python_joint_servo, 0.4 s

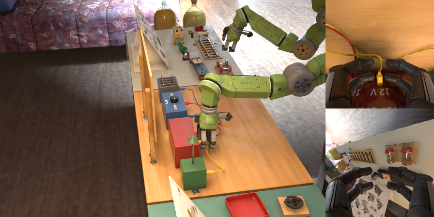R joints 38 -36 53 99 127 102 26, 340 -517 148, 17 -59 -79, 22 80 -55, 28, tips 18 -22 131, 18 22 130, -18 22 130, -18 -22 131. L joints -6 8 43 44 34 -109 -52, 589 149 27, 10 1 -100, 5 100 1, 21, tips 18 18 130, 18 -19 130, -18 -18 131, -18 18 131. Torso joints 743. Base. Camera 853 1419 970, -7 -85 -51, -99 12 -5
right.servo_j([0.669, -0.628, 0.927, 1.734, 2.223, 1.773, 0.454])
right.gripper.move(0.028)
right.move_thumb(0.018, -0.022, 0.131)
right.move_index(0.018, 0.022, 0.130)
right.move_middle(-0.018, 0.022, 0.130)
right.move_ring(-0.018, -0.022, 0.131)
left.servo_j([-0.101, 0.146, 0.754, 0.762, 0.596, -1.901, -0.911])
left.gripper.move(0.021)
left.move_thumb(0.018, 0.018, 0.130)
left.move_index(0.018, -0.019, 0.130)
left.move_middle(-0.018, -0.018, 0.131)
left.move_ring(-0.018, 0.018, 0.131)
torso.move(0.743)
base.move(0.000, 0.000, 0.000)

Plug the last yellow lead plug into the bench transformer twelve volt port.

right.servo_j([0.670, -0.630, 0.927, 1.736, 2.225, 1.772, 0.453])
right.move_thumb(0.018, -0.022, 0.130)
left.servo_j([-0.107, -0.067, 0.958, 0.925, 0.643, -2.048, -0.836])
left.move_thumb(0.018, 0.019, 0.131)
left.move_index(0.018, -0.018, 0.130)
left.move_middle(-0.018, -0.019, 0.130)
